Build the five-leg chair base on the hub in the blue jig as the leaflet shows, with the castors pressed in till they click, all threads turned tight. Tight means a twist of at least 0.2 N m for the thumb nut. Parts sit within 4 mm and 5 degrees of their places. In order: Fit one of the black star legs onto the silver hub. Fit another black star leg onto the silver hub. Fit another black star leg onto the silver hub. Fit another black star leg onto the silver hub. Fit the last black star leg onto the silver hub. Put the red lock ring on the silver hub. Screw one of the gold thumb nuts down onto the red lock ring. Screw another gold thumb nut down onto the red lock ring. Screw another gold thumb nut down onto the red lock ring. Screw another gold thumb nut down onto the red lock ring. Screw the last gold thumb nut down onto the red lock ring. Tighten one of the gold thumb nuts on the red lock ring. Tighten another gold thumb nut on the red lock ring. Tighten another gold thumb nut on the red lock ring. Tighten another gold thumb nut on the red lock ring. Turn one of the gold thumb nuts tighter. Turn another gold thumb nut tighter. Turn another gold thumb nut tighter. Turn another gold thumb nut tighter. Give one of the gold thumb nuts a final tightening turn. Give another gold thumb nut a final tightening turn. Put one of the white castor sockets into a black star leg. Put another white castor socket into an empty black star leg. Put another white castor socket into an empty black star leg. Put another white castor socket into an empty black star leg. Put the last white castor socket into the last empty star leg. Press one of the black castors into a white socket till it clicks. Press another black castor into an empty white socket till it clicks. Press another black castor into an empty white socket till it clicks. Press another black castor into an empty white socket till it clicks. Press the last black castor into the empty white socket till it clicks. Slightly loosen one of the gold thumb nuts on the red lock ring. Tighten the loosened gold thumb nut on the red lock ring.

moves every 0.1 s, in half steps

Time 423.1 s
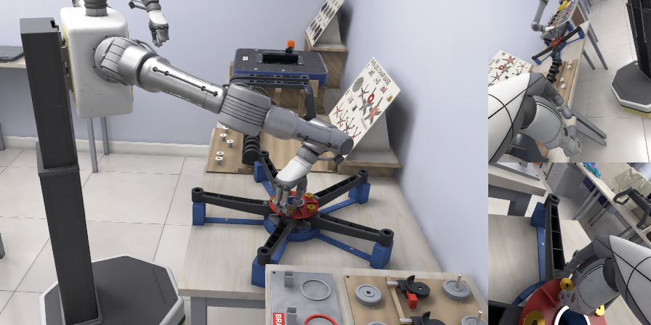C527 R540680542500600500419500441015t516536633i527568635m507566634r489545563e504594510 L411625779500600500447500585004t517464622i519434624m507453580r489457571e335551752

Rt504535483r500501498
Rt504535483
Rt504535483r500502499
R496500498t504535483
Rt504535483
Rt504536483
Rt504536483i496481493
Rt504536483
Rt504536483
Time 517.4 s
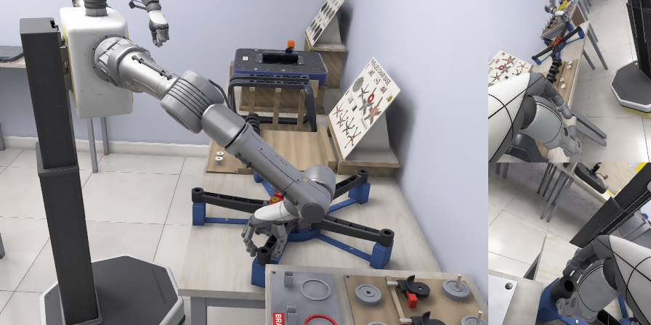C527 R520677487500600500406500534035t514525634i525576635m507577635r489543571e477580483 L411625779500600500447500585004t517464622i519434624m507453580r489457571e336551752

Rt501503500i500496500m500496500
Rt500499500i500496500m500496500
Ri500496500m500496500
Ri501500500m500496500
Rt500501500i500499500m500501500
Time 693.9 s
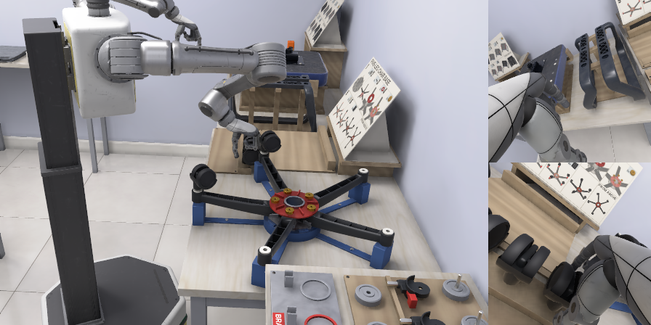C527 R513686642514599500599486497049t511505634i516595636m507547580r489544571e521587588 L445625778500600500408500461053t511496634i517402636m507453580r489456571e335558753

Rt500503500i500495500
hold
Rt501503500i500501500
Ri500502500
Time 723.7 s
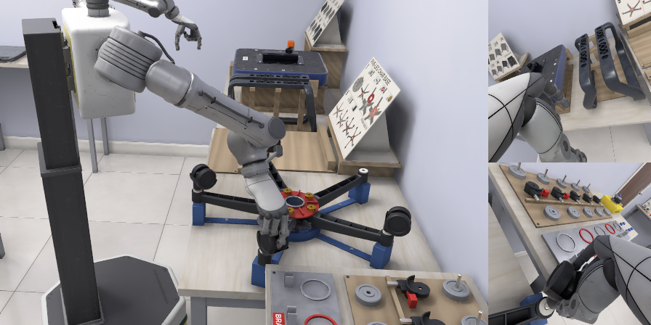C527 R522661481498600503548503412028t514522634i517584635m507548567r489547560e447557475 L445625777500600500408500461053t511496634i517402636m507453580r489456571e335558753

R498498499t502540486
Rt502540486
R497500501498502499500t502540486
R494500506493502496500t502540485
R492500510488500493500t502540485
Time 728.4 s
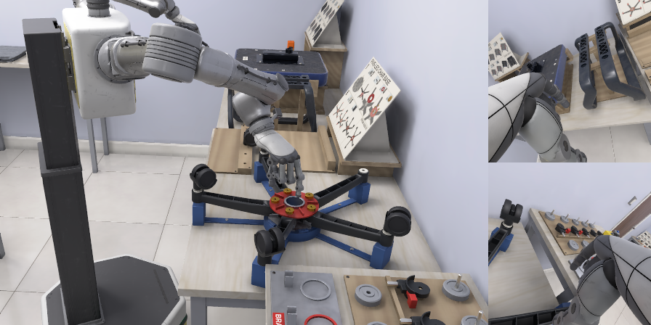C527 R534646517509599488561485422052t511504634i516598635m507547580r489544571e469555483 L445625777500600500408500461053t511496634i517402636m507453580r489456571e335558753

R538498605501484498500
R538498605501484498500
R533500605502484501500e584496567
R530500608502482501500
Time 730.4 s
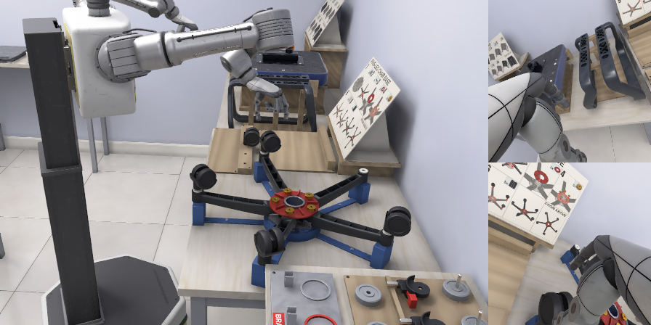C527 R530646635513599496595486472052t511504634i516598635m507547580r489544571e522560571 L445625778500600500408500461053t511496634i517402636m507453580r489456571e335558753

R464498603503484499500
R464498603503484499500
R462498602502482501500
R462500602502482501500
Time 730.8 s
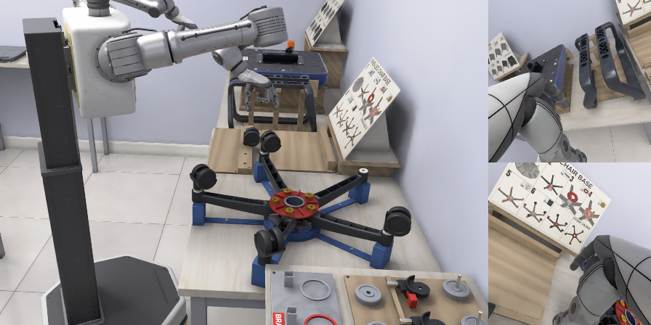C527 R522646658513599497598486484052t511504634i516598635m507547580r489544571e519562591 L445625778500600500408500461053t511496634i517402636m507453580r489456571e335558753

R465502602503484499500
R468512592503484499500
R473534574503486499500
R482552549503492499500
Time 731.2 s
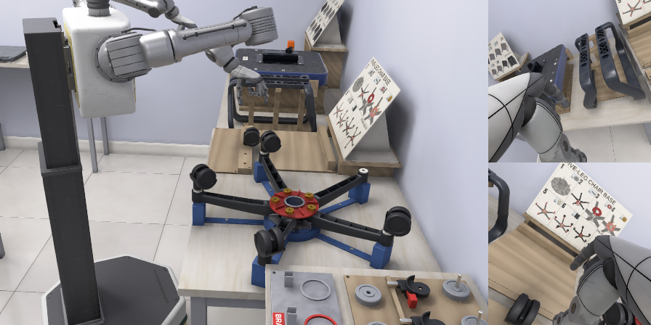C527 R515650678514599499599486495052t511504634i516598635m507547580r489544571e513567608 L445625778500600500408500461053t511496634i517402636m507453580r489456571e335558753

R492562523503496499500
R499566506
R501564498
R498558495
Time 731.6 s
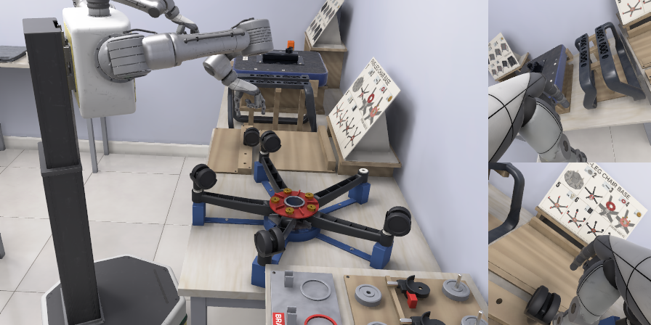C527 R514664682514599500599486496052t511504634i516598635m507547580r489544571e511576613 L445625778500600500408500461053t511496634i517402636m507453580r489456571e335558753

R499544497
R497530496500500500500
hold
hold
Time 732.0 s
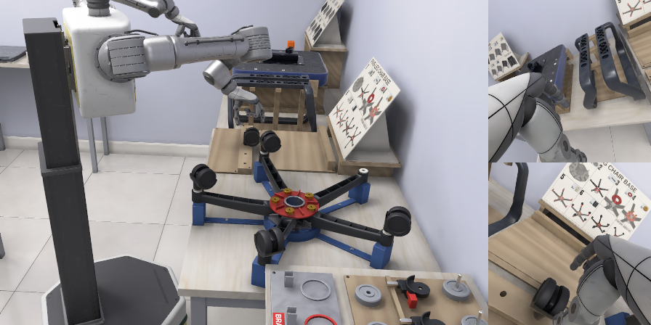C527 R514671682514599500599486496052t511504634i516598635m507547580r489544571e511581614 L445625778500600500408500461053t511496634i517402636m507453580r489456571e335558753

R499498497
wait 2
R499498497
R500498496
hold
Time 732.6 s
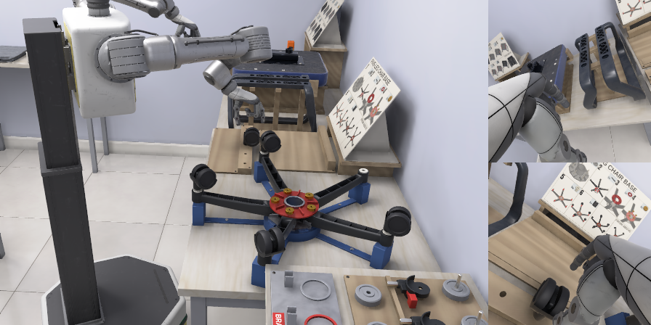C527 R514671682514599500599486496052t511504634i516598635m507547580r489544571e511581614 L445625778500600500408500461053t511496634i517402636m507453580r489456571e335558753

R498498495
hold
hold
R501514498500498500500
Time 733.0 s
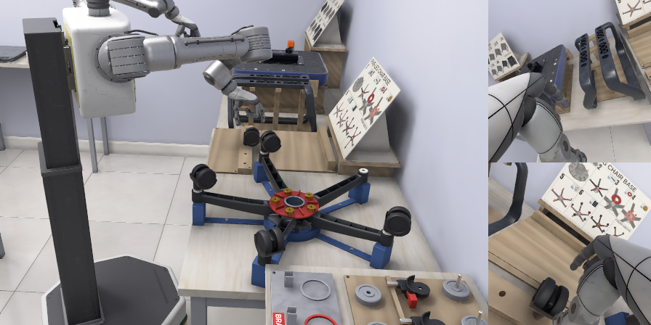C527 R514671682514599500599486496052t511504634i516598635m507547580r489544571e511581614 L445625778500600500408500461053t511496634i517402636m507453580r489456571e335558753

R501528498
R499538497
R499538497
R499538497
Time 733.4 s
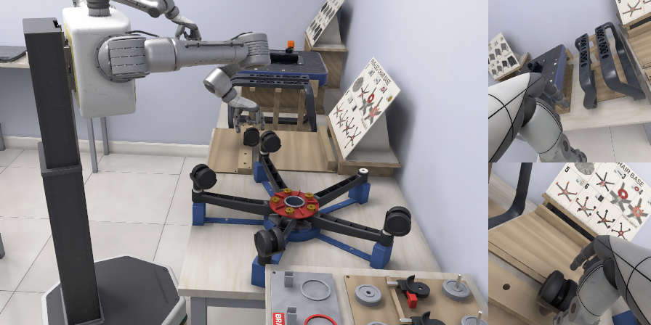C527 R514680682514599500599486497052t511504634i516598635m507547580r489544571e510586615 L445625778500600500408500461053t511496634i517402636m507453580r489456571e335558753

R499536497
R499530497
R499522497
R499510497
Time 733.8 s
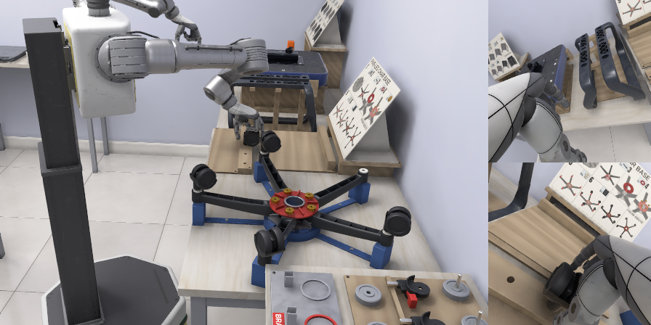C527 R514686682514599500599486497052t511504634i516598635m507547579r489544571e509591616 L445625778500600500408500461053t511496634i517402636m507453580r489456571e335558753

hold
hold
R498500499t500503500i500496500
Rt501505500i500495500
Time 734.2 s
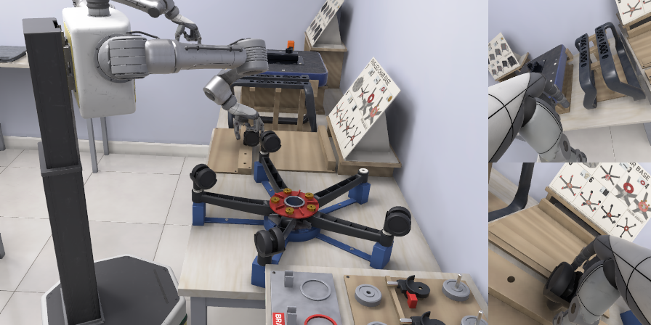C527 R514686682514599500599486497050t511505634i516596635m507547579r489544571e509591616 L445625778500600500408500461053t511496634i517402636m507453580r489456571e335558753

Ri500495500
Rt501505500i500495500
Rt501504500i500500501
Rt501504500i500501500
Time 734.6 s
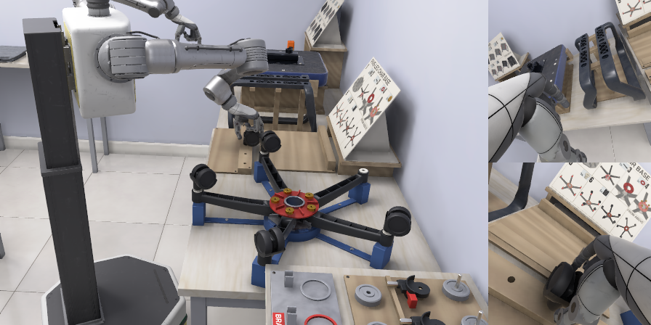C527 R514686682514599500599486497043t512511634i516594636m507547579r489544571e509591616 L445625778500600500408500461053t511496634i517402636m507453580r489456571e335558753

Rt501504500i500501500
Ri500502499
Rt500503500i500502500
hold
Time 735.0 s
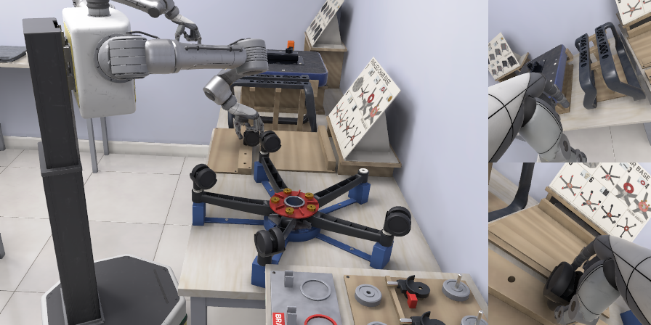C527 R514686682514599500599486497041t513515634i516597635m507547579r489544571e509591616 L445625778500600500408500461053t511496634i517402636m507453580r489456571e335558753

Rt500502500
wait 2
Rt500501500
hold
Rt500506499i501491500m500500499r500500499
Rt501520497i502476499m500500497r500500497
Rt503534491i503462493m500500497
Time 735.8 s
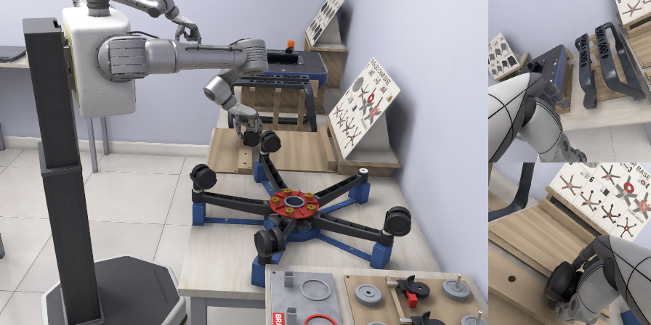C527 R514686682514599500599486497029t514521633i517585636m507547577r489544569e509591616 L445625778500600500408500461053t511496634i517402636m507453580r489456571e335558753

Rt503536489i503465491m500500497r500500497
Rt504540487i504462489m500500497r500500497
R502486496t504541487i504463489m500500497r500500497
R502464496t504540486m500500497r500500497
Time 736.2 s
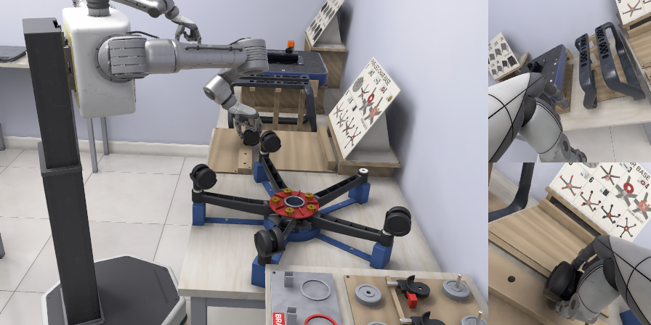C527 R514684682513599500599487497028t514521634i519583636m507547574r489544566e509591616 L445625778500600500408500461053t511496634i517402636m507453580r489456571e335558753

R501436498t504541485m500500497r500501497
R501412498t505542485m500500497r500501497
R499398497t505541486m500500497r500501497
R497394496t505540486m500500497
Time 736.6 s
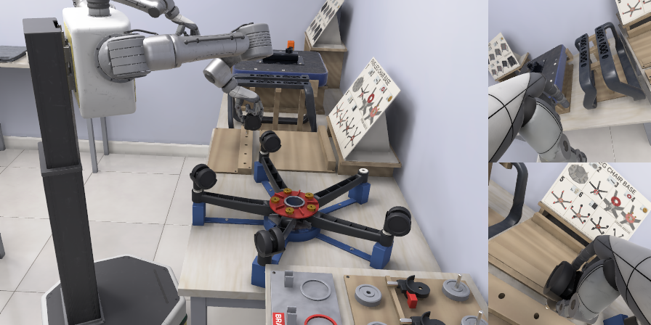C527 R514666682514599500599486497028t514522634i518584636m507547570r489545562e511579613 L445625778500600500408500461053t511496634i517402636m507453580r489456571e335558753

R499394497498500499500t505541485m500501498r500501498
R498396499t505541485m500501498e502440483
R508400490t505541485m500501499r499502499
R522408476499500502500t505541485
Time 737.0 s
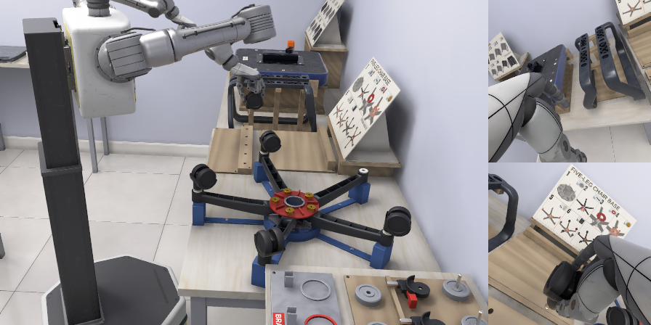C527 R515645680514599500599486497028t514522634i518584636m507548568r489546560e512565609 L445625778500600500408500461053t511496634i517402636m507453580r489456571e335558753

R545430456t505541485
R567462436501500503500t505540485
R581486424500500504500t505540485
R582496422500500504500t505540486
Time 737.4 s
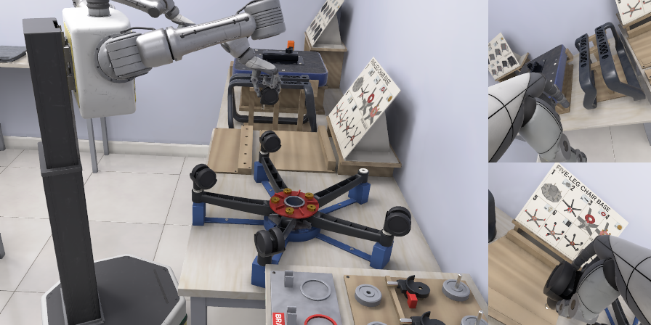C527 R530638667511599500599489498028t514522634i518584636m507548568r488547560e517557592 L445625778500600500408500461053t511496634i517402636m507453580r489456571e335558753

R582498422500500504500t505540486
R582496422500500504500t505540486
R582496422500502504500t505540486
R582498422501502503500t505540486
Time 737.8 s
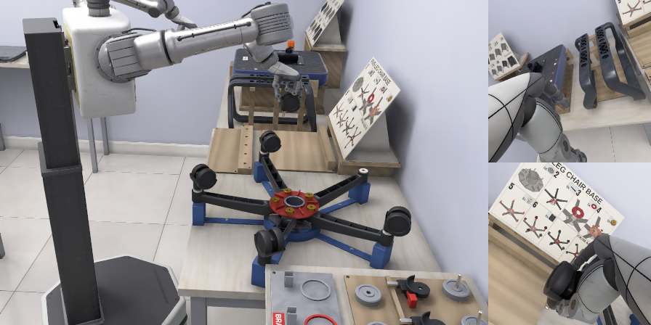C527 R548638651508600499600492497028t514522634i518584636m507548568r488547560e521557573 L445625778500600500408500461053t511496634i517402636m507453580r489456571e335558753

R584498423501500503500t505540486
R583498420500500504500t505540485
R583496420502500505500t505540485
R582496422t505540486
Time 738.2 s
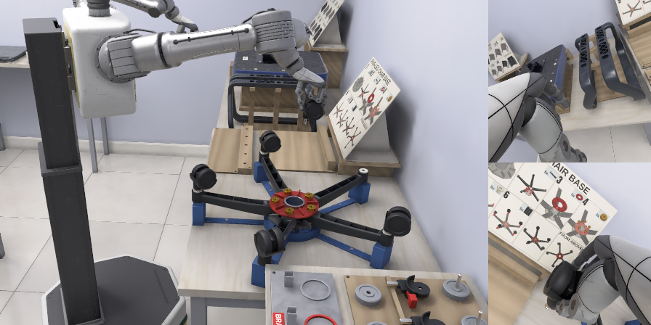C527 R566638635504600500600496497028t514522634i518584636m507548568r488547560e521559556 L445625778500600500408500461053t511496634i517402636m507453580r489456571e335558753

R582498422501500503500t505540486
R582498422501500503500t505540486
R582498422501500503500t505540485
R582496422501500503500t505540485
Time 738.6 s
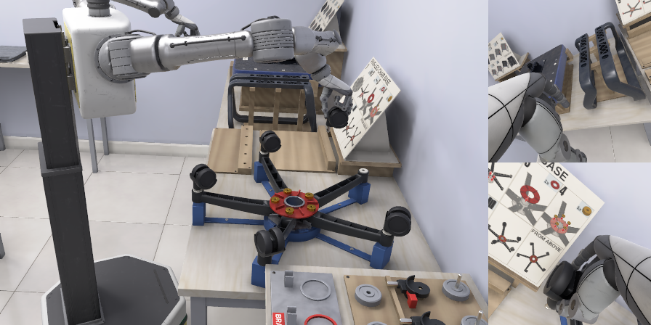C527 R584638618501600499600499498028t514522634i518584636m507548568r488547560e520561545 L445625778500600500408500461053t511496634i517402636m507453580r489456571e335558753

R582496422501500503500t505540486
R582498422501500503500t505540486
R581502424501502503500t505540486
R576506428501502503500t506540485
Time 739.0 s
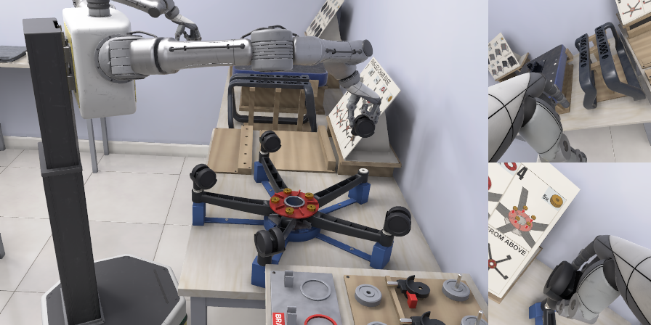C527 R602638602498600499600502497028t514522634i518584636m507548568r488547560e519566540 L445625778500600500408500461053t511496634i517402636m507453580r489456571e335558753

R563520439502500501500t506540485
R544542458t506540485
R521554478t506540486
R507556492t506540486
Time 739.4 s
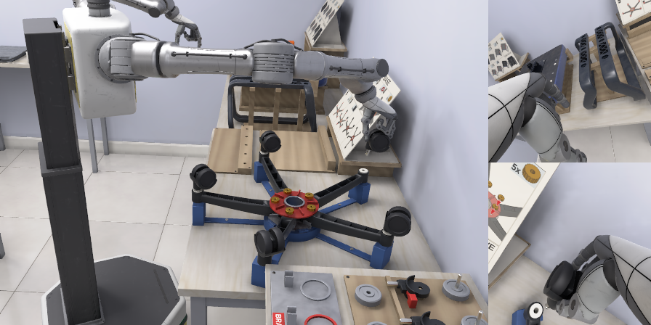C527 R611647594497600500600503497028t514522634i518584636m507548568r488547560e520574541 L445625777500600500408500461053t511496634i517402636m507453580r489456571e335558753

R498550499500500500500t506540486
R496540500t506540485
R497526501t506540485
Rt506540485
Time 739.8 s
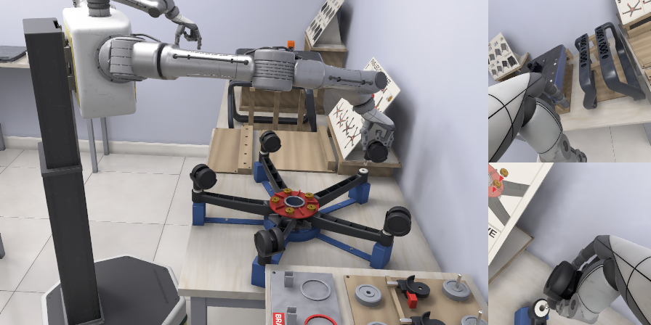C527 R611655594496600500600504497028t514522634i518584636m507548568r488547560e521579542 L445625778500600500408500461053t511496634i517402636m507453580r489456571e335558753

Rt506540486
R496496498501500498500t506540486
Rt506540485
Rt506540485
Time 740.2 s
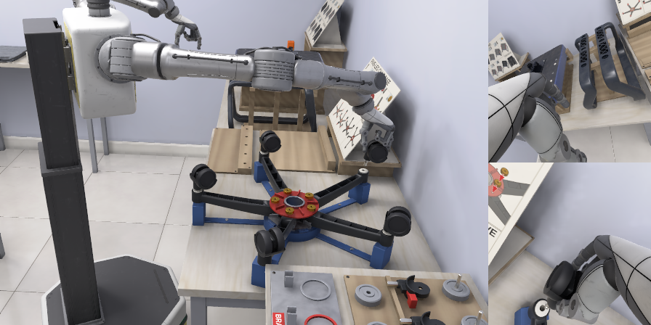C527 R611655594497600500600503497028t514522634i518584636m507548568r488547560e521579542 L445625778500600500408500461053t511496634i517402636m507453580r489456571e335558753

R497502501t506540485
R495510502t506540486
R493514501t506540486
R494514499t506540485
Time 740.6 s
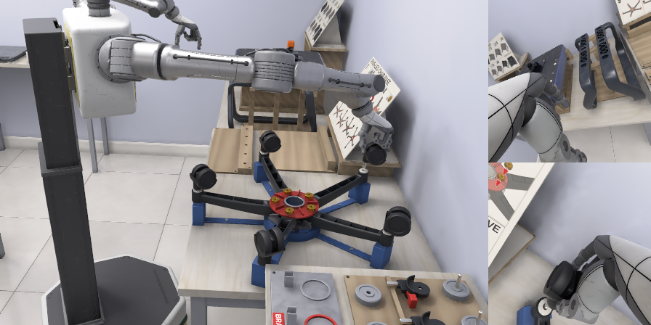C527 R610658595497600500600503497028t514522634i518584636m507548568r488547560e521580542 L445625778500600500408500461053t511496634i517402636m507453580r489456571e335558753

R496512498t506540485
R499508497t506540485
R499504497t506540485
Rt506540485
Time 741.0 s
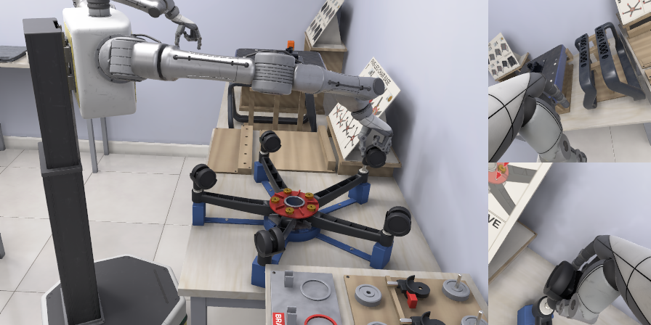C527 R610660595497600500600503497028t514522634i518584636m507548568r488547560e521581543 L445625778500600500408500461053t511496634i517402636m507453580r489456571e335558753

R501500498t506540486
Rt506540486
R501500498t506540485
R501498498t506540485
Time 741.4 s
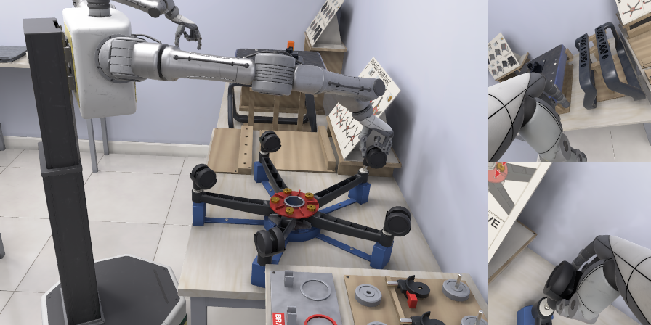C527 R611660595497600500600503497028t514522634i518584636m507548568r488547560e521582543 L445625778500600500408500461053t511496634i517402636m507453580r489456571e335558753

R501500498t506540485
R498502499t506540485
R498502499t507540485
Rt507540485
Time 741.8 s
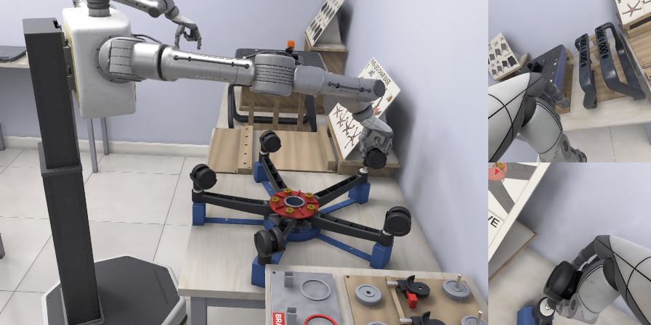C527 R611661595497600500600503497028t514522634i518584636m507548568r488547560e521583544 L445625778500600500408500461053t511496634i517402636m507453580r489456571e335558753

Rt507540485
Rt507541485
Rt507541485
R496498498499500497500t507541485
R492500498500500491500t507541485
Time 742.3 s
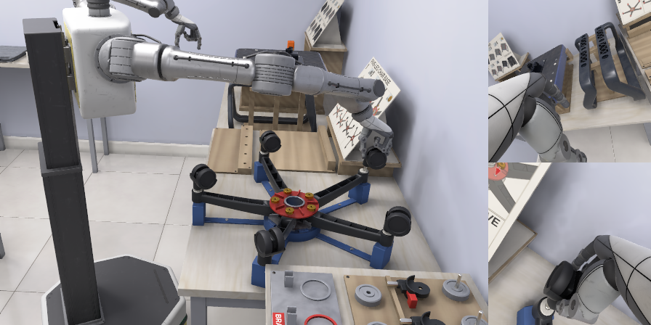C527 R611661595498600500600502497028t514522634i518584636m507548568r488547560e521582544 L445625778500600500408500461053t511496634i517402636m507453580r489456571e335558753

R488500498499500486500t507540485
R485502499499500481500t507541485
R485504499501500482500t507540485
R485506499501500485500t507541485e498488495
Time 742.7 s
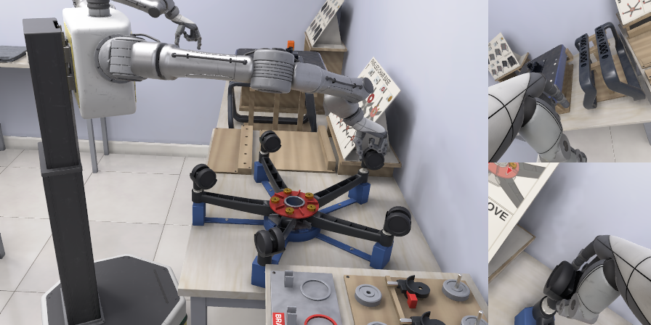C527 R609662595511599500599489497028t514522634i518584636m507548568r488547560e520579540 L445625778500600500408500461053t511496634i517402636m507453580r489456571e335558753

R489506499500500488500t507540485
R491508500499500493500t507540485
R494512499t507540485
R496514498
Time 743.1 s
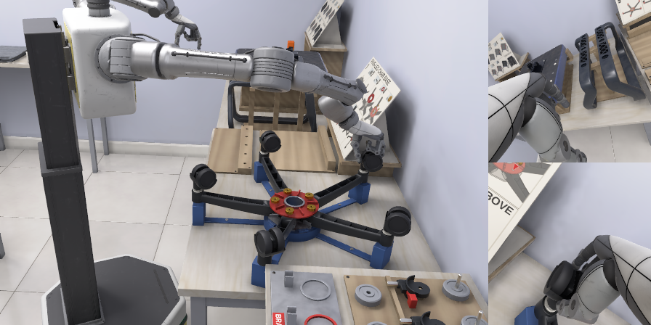C527 R608664595515599500599485497028t514522634i518585635m507548568r488547560e520578539 L445625778500600500408500461053t511496634i517402636m507453580r489456571e335558753

R496514498
R499518497
R499520497
Rt507538486
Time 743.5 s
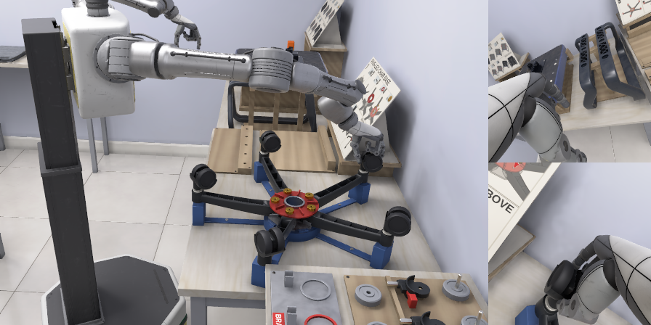C527 R607665595516599500599484497027t514523633i518586635m507548568r488547560e520579540 L445625778500600500408500461053t511496634i517402636m507453580r489456571e335558753

hold
hold
R499508497
R499498497
R498492499500500500500
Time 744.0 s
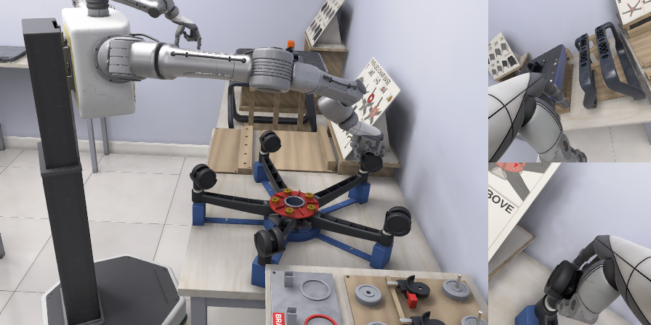C527 R608665595515599500599485497028t514523633i518585635m507548568r488547560e520579539 L445625778500600500408500461053t511496634i517402636m507453580r489456571e335558753

R498488499
hold
R498488499
Rt507540486
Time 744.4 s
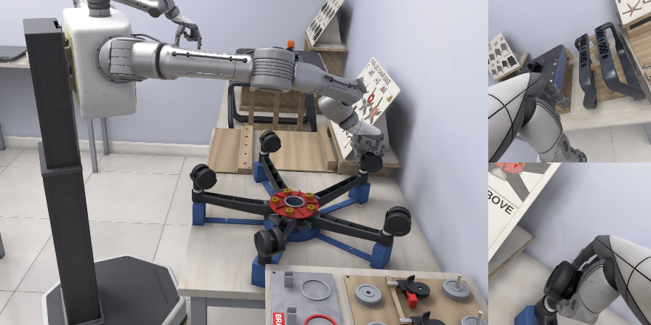C527 R608664595515599500599485498028t514523634i518585635m507548568r488547560e520578539 L445625777500600500408500461053t511496634i517402636m507453580r489456571e335558753

hold
R498490499t505531491i502471493
R498494499t502511498i500490499
R498496499t500501500i500501500
Rt500500499i500501500
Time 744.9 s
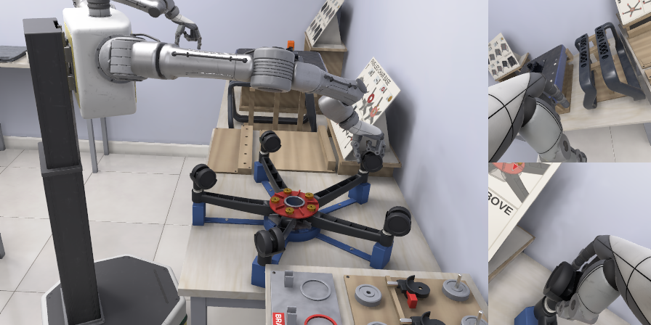C527 R608664595515599500599485497030t514520634i517585636m507548568r488547560e520578539 L445625777500600500408500461053t511496634i517402636m507453580r489456571e335558753

Ri500501500
R496498498t500501500i500501500
R496498498t500499500i501503500
Rt499494500i500507500m500499504r500499503
R498496499t498487500i499510500m500498507r501497507
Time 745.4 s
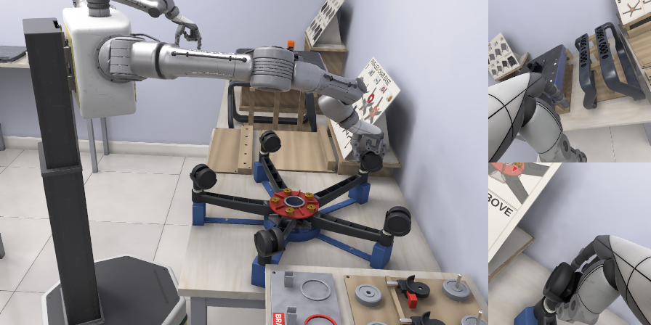C527 R608664595516599500599484497035t513518634i518590636m507548569r488547561e520578539 L445625778500600500408500461053t511496634i517402636m507453580r489456571e335558753

R498482499t498487500i499511500m500498508r501497507
R496466498t498490500i499509500m500500507r501498507
R497446496i499504500m500501505
R499434497r500500503
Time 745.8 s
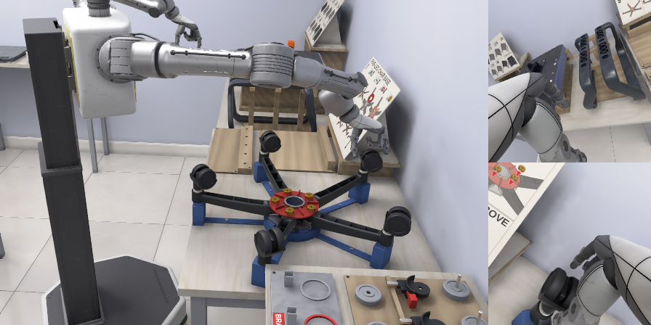C527 R608659595516599500599484497053t511505634i517601636m507547577r490544569e520574537 L445625778500600500408500461053t511496634i517402636m507453580r489456571e335558753

R498436499i500498500m500500502
R498444499i500497500
R498458499i500497500r500500501
R498472499
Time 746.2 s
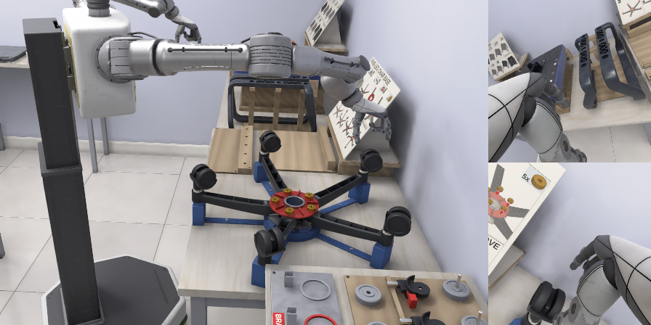C527 R608646595516599500599484497053t511504634i516599636m507547580r489544571e518569535 L445625778500600500408500461053t511496634i517402636m507453580r489456571e335558753

R497486496
hold
hold
hold
Rm500500501
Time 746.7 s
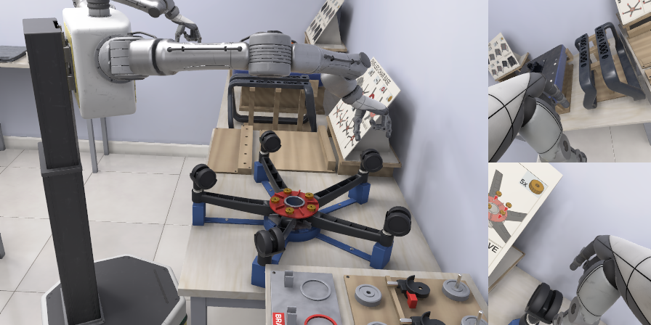C527 R608644595516599500599484497052t511504634i516598636m507547580r490544571e518568535 L445625778500600500408500461053t511496634i517402636m507453580r489456571e335558753

R498498499t499497500i502504500m499501512
Rt499492500i506509500m498514536
Rt498488500i507512500m499546551
Rt498489499i507507500m501560541
